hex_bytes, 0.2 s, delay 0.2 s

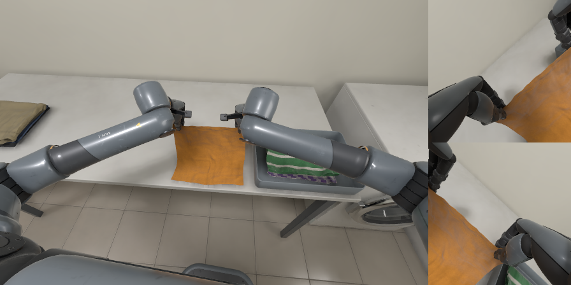R 93 492 452, 0 100 -2, -4 2 100, 0, tips 16 44 123, 24 54 126, 6 53 126, -13 47 121. L -125 490 468, -1 100 -2, -15 -2 -99, 0, tips 16 -39 124, 24 -51 125, 6 -50 125, -13 -48 121. Base. Head 9 52. Camera 1466, 0 78 62, 100 0 0

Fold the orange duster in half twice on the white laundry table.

7FD8318A97D87FC7FCFFF8008008008008008008008008008008008007FF7CF8A982C807802FFF800800800800800800800800800800800800800800800800800
